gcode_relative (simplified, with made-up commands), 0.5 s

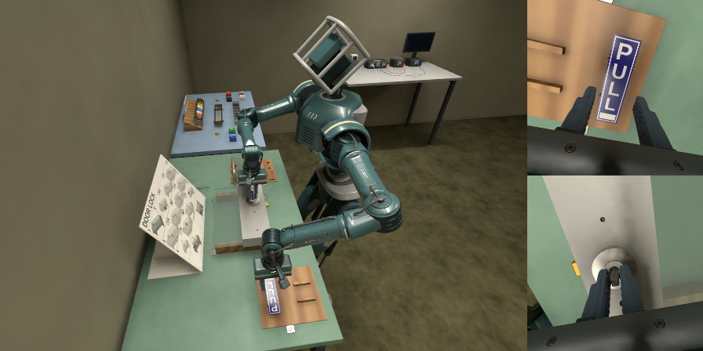R 366 117 120, 1 1 -100, 100 0 1, 14. L 346 506 68, 0 -1 -100, 100 1 0, 47. Base. Camera 430 1019 887, -10 -80 -59, -99 13 -1

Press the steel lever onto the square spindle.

T1 G91 G1 X9.5 Y-40.6 Z68.0 A0.2 B-0.1 C-0.1 S35.6
